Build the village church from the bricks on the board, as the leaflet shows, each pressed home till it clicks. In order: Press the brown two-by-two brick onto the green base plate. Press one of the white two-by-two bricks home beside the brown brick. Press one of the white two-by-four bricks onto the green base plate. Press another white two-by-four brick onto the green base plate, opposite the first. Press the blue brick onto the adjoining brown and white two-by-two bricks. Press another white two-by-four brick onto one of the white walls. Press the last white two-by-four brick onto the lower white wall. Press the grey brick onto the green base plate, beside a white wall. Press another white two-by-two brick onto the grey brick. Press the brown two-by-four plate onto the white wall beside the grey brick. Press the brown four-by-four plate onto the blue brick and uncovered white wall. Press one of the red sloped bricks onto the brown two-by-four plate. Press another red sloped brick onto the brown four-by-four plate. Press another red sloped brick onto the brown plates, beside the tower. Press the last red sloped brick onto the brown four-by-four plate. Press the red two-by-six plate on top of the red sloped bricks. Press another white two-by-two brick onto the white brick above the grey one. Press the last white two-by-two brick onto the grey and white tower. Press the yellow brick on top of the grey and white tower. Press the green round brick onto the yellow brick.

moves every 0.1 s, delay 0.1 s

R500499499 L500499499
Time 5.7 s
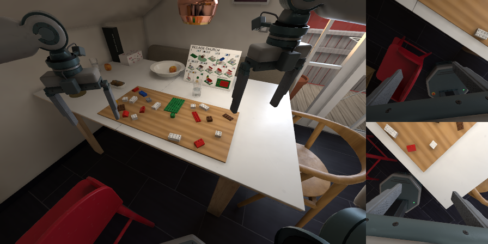C543 R554565336500600500597500524128e634513310 L423583340500600500597500524128e360527284 E487543

B501500497
B505501487
B511501474
R500500500 L500500500 B516501461
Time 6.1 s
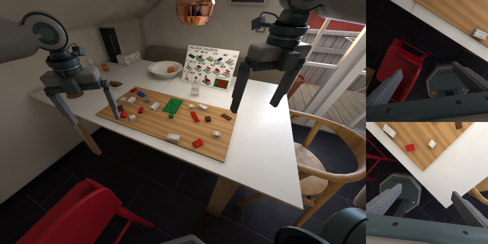C543 R554565337500600500597500524128e634513311 L423583341500600500597500524128e361527285 E487543

B520501451
B524502441
B528502432
B531501426
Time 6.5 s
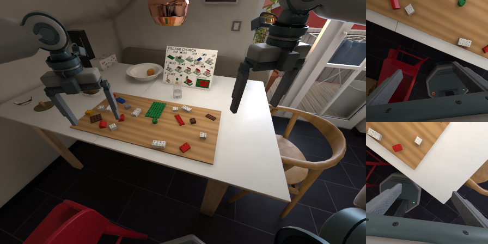C543 R554565337500600500597500524128e634513311 L423583341500600500597500524128e361527284 E487543

B532501422
B532501420
B532501421
B531501424
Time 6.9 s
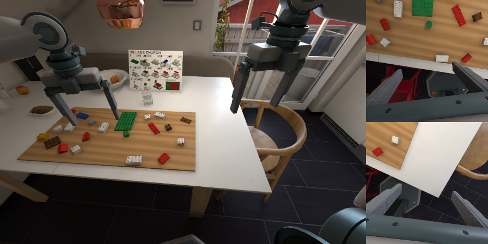C543 R554565336500600500597500524128e634513310 L423583340500600500597500524128e361527284 E487543

B528501429
B525501436
B522501446
B518502457
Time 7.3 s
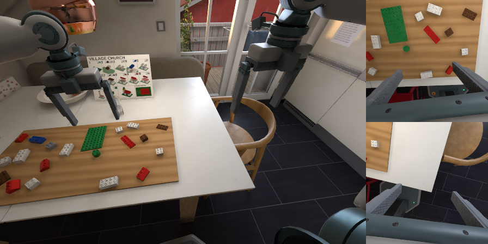C543 R554565336500600500597500524128e632513311 L423583340500600500597500524128e360527279 E487543

B513501469
B507501481
hold
hold
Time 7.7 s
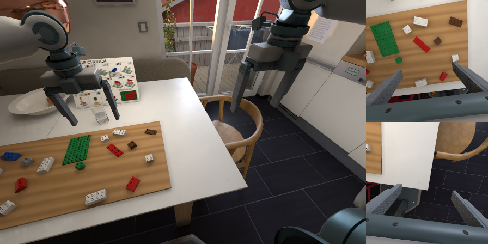C544 R554565336500600500597500524128e634513310 L423583340500600500597500524128e360527283 E487543

hold
hold
hold
hold
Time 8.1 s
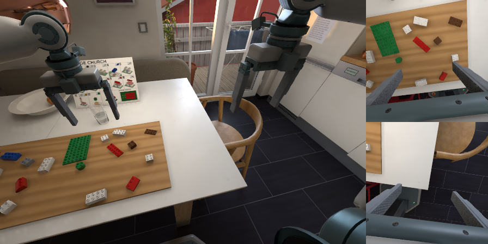C543 R554565336500600500597500524128e634513310 L423583341500600500597500524128e361527284 E487543

hold
hold
E505500
E525500
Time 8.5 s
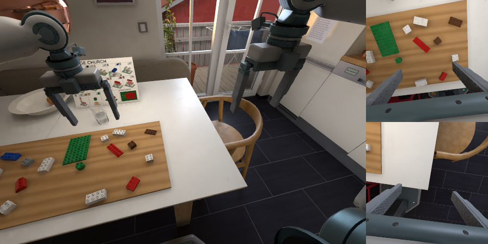C543 R554565336500600500597500524128e634513310 L423583341500600500597500524128e361527284 E487543

E556501
E591502
E619502
E634502
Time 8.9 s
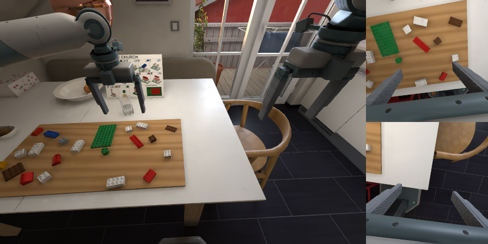C544 R584565315500600500600500493128e652513266 L460583359500600500600500493128e384527324 E505543

E634502
E617502
E586501
hold
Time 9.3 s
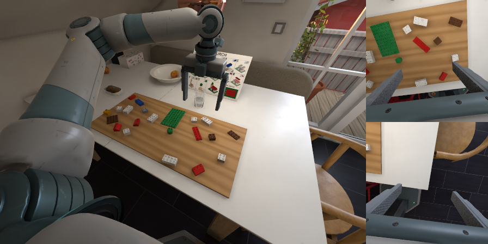C544 R615565263500600500584500445128e651512187 L529583362500600500584500445128e445527369 E534543

hold
hold
hold
hold
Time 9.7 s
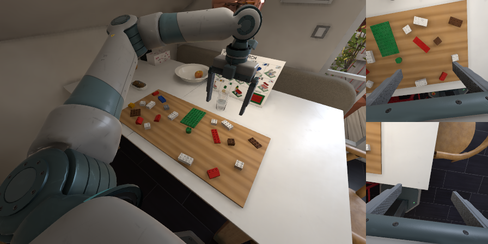C544 R618565254500600500579500439128e647512176 L539583359500600500579500439128e456527373 E538543

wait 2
L503504500500497500500
L507511500500493500500
L516524501500487500500
L524535501500481500492
L530544502500477500500
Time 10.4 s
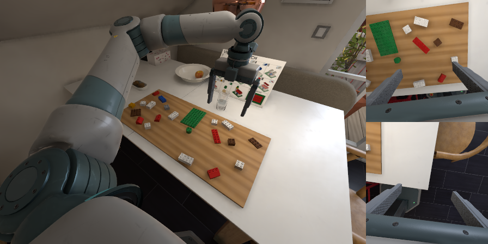C544 R618565254500600500579500439128e647512176 L543587360500600500584500446124e460529374 E538543

L532549502500474500479
L530551501500476499500
L527552501501478499478e529523500
L522551501501481499500
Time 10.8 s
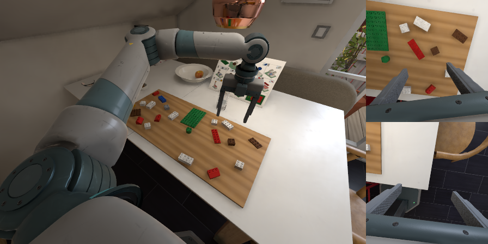C544 R618565254500600500579500439128e647512176 L552602360499600499595500470085e469536374 E538543

L519549501501484499485
L515547501500488499500
L511545501500491499489
L507542500500494499500
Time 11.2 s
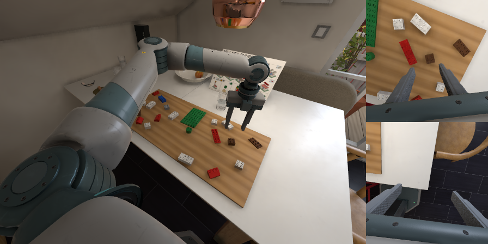C544 R618565254500600500579500439128e647512176 L558618361500600500599500486051e475544374 E538543

L504538499500496500493
L502529499
L500520500
L499511500e501505500
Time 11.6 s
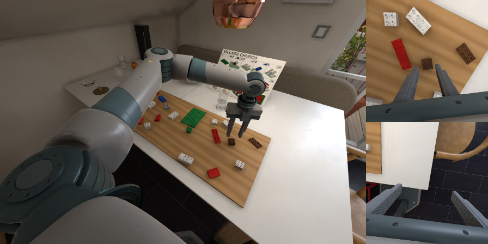C544 R618565254500600500579500439128e647512175 L560630361500600500600500491043e477550374 E538543

Le500501500
hold
hold
hold
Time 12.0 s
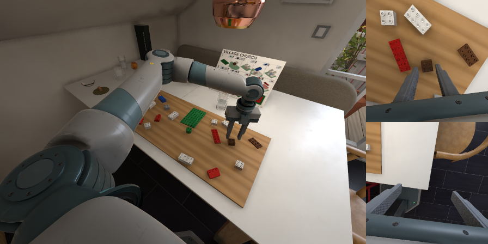C544 R618565254500600500579500439128e647512176 L560632361500600500600500491043e477550374 E538543

hold
hold
hold
L498498499
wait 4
L499504500
L500510501500499499500
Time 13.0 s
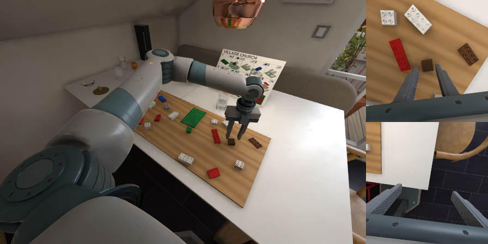C544 R618565254500600500579500439128e647512176 L560631361500600500600500491043e477550374 E538543

L500518501
L500522501
L499521500
L499517499
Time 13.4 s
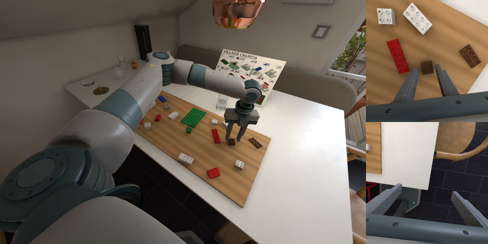C544 R618565254500600500579500439128e647512176 L560637361500600500600500492043e477554374 E538543

L499510500
hold
L499501500
L499500500500500500460
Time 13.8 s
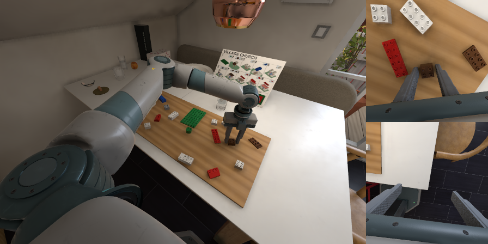C544 R618565254500600500579500439128e647512176 L560640361500600500600500492043e478555374 E538543

L499499499500500500460
L499499499500500500460
L499499499500500500490
L499498500501500500490
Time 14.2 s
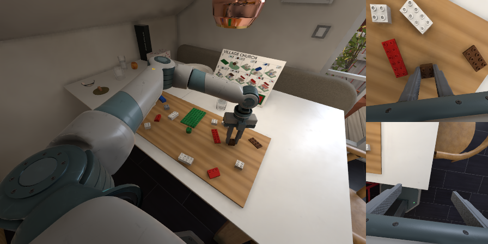C544 R618565254500600500579500439128e647512176 L560641361500600500600500492030e478555374 E538543

L499493500501500500490
L499486500
L497473502
L493463507500502500500e493478501
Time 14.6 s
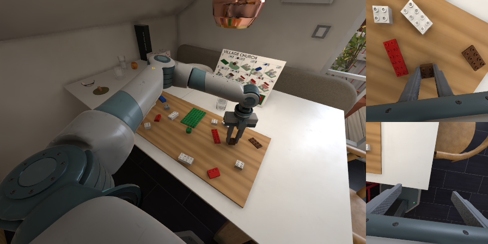C544 R618565254500600500579500439128e647512176 L560637361500600501600500492030e477554374 E538543

L483463521499506500500
L472470535499510500500
L462482548499513500500
L456491555500514500500
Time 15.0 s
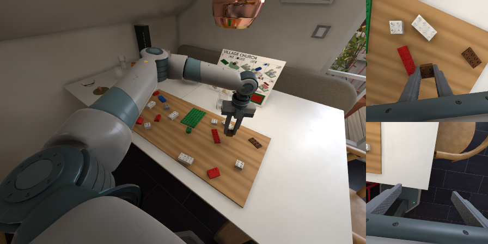C544 R618565254500600500579500439128e647512176 L553627370500600500599500483030e469548376 E538543

L454496559500515500500e458501504
L453498560501516500500e458499502
L453499560501516500500
L453499559501516500500
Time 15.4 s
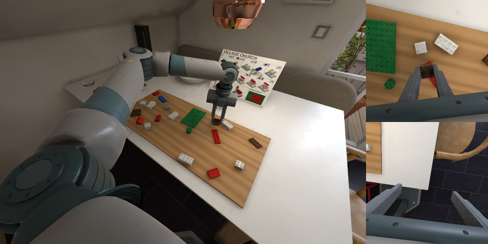C544 R618565254500600500579500439128e647512175 L539627388501600500594499467030e455548376 E538543

L453500559501516500500
L455503556500516500500
L462513547501513500500
L471522536501510500500e491510500
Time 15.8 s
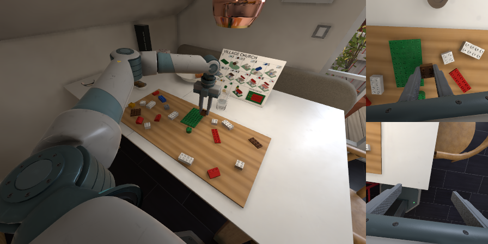C544 R618564254500600500579500439128e647512175 L525627406501600499588499452030e446550376 E538543

L483525521e497509500
L491521511e500507500
Le503508501
hold
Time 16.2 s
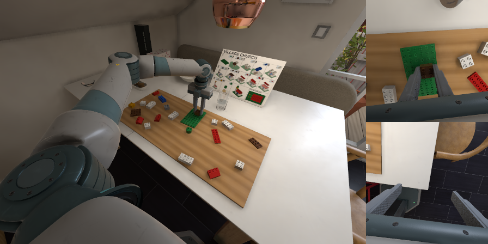C544 R618565254500600500579500439128e647512175 L521635411501600500585500447030e444552376 E538543

hold
L499500499
hold
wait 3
L500499499
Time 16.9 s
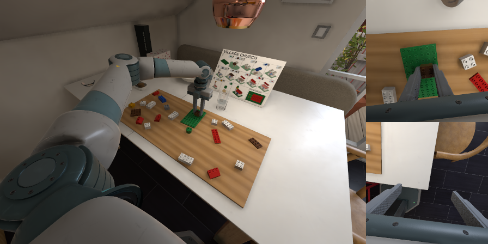C544 R618565254500600500579500439128e647512175 L521636412501600500585500447030e444554376 E538543

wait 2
L500501499
L500502499
L499504499
L499504499
L499504499
